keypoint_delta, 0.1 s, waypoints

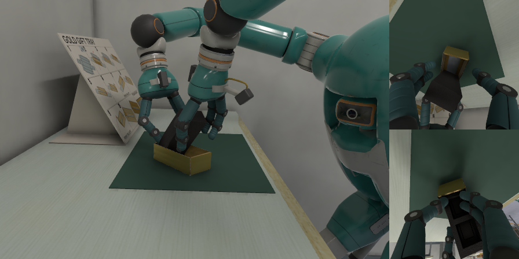R -52 182 634, 23 94 -26, 88 -8 46, 21, tips 0 -20 145, 12 18 147, -12 18 147. L 8 163 566, -17 95 25, -59 10 -80, 72, tips 0 44 145, 12 -42 146, -12 -49 146. Base. Camera 234, 1 25 97, 100 -3 0

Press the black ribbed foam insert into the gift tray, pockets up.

R500499500504500502496501498t500500500i500499499m500500499 L500500500503500503497500497t500500501i500500500m500500500 B500500500
